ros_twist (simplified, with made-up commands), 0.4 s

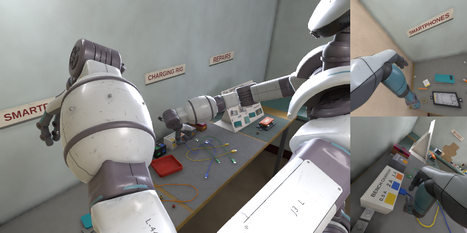R 650 -356 40, -1 -4 -100, -37 -93 4, 10, tips 24 37 133, 26 79 135, 9 55 88. L 621 414 488, 0 0 -100, -99 -17 1, 119, tips 22 14 152, 30 -130 154, 6 -130 154. Base. Camera 137 771 825, 41 -80 -44, -89 -46 0

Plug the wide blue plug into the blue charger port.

right_twist: {linear: {x: 0.001, y: 0.000, z: -0.002}, angular: {x: 0.01, y: 0.02, z: 0.00}}
right_gripper: {position: 0.003}
right_thumb: {thumb_x: 0.000, thumb_y: 0.010, thumb_z: 0.000}
right_index: {index_x: 0.000, index_y: -0.013, index_z: 0.000}
right_middle: {middle_x: 0.000, middle_y: -0.002, middle_z: 0.002}
left_twist: {linear: {x: 0.000, y: 0.000, z: 0.000}, angular: {x: 0.00, y: 0.00, z: 0.00}}
left_gripper: {position: 0.119}
left_thumb: {thumb_x: 0.000, thumb_y: 0.000, thumb_z: 0.000}
left_index: {index_x: 0.000, index_y: 0.000, index_z: 0.000}
left_middle: {middle_x: 0.000, middle_y: 0.000, middle_z: 0.000}
cmd_vel: {linear: {x: 0.000, y: 0.000}, angular: {z: 0.000}}
